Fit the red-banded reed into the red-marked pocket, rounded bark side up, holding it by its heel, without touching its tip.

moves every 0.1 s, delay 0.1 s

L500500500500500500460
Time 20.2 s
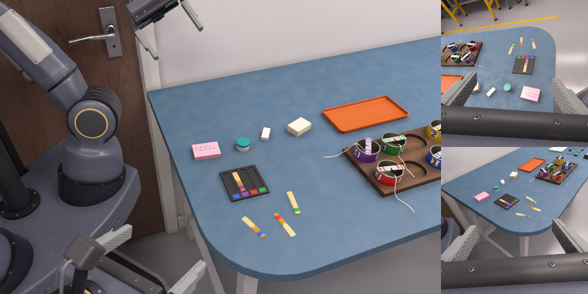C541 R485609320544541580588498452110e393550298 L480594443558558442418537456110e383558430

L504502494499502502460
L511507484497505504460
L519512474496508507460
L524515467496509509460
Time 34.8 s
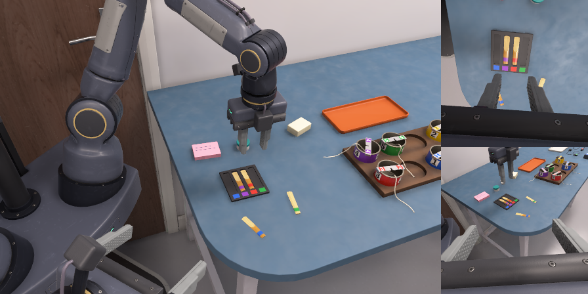C541 R485609320544541580588498452110e393550298 L521636401499600502595500531038e463552445

hold
hold
hold
hold
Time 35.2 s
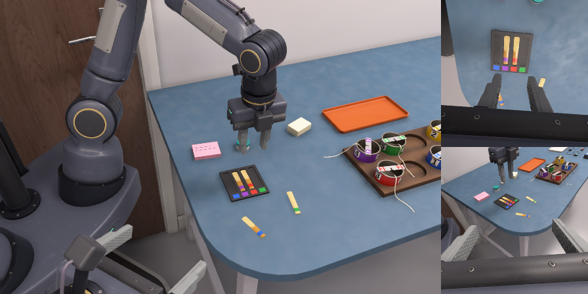C541 R485609320544541580588498452110e393550298 L521636401499600502595500531038e463552445

done
